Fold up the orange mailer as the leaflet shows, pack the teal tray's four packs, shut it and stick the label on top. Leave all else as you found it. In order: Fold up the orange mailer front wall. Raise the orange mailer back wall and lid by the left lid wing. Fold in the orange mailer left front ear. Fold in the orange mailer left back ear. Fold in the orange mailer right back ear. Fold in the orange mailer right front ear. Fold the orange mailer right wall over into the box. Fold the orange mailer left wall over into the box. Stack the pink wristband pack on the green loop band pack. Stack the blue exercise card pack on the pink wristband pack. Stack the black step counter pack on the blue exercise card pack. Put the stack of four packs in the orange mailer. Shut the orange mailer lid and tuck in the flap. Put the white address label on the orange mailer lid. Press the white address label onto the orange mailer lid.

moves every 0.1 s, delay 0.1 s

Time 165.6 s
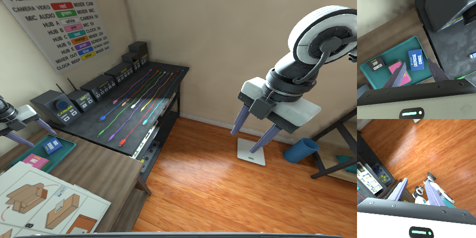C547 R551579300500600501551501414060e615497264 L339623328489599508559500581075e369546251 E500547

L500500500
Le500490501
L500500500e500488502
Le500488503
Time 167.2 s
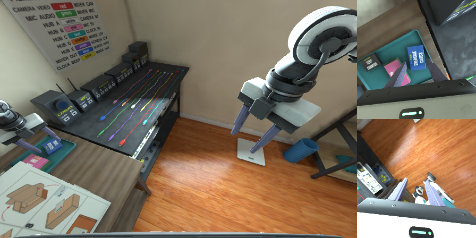C547 R551579300500600501551500414060e616497264 L342633325489599508559500581070e369539252 E500547

L500513500
L500507500
L500503500
hold
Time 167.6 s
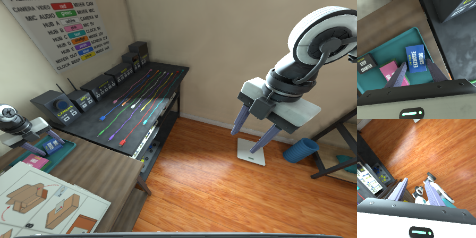C547 R551579300500600501551500414060e616497264 L342638325489599508559500581070e370541254 E500547

hold
L500500500500500500460
L500500500500500500460
L500500500500500500460
hold
L500500500500501500490
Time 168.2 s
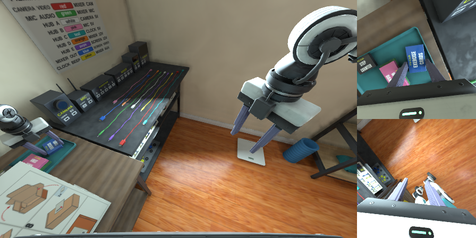C547 R551579300500600501551500414060e615497264 L342638325489599508559500581057e369541254 E500547

L500500501500501500490
L500499500500500500490
L500494500
L500488500
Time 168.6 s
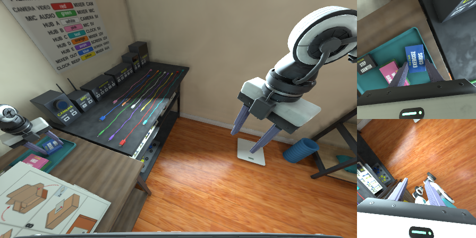C547 R551579300500600501551500414060e616497264 L342638325489599508559500580057e370541254 E500547

L500478500
L500470500
L500469500
Re500500500 L500473500e498490494
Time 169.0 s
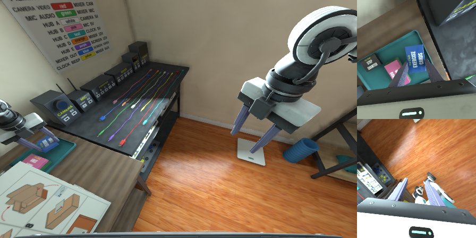C547 R551579300500600501551500414060e616497264 L342629325489599508559500580057e368538251 E500547

L500484499
hold
L500500500
hold
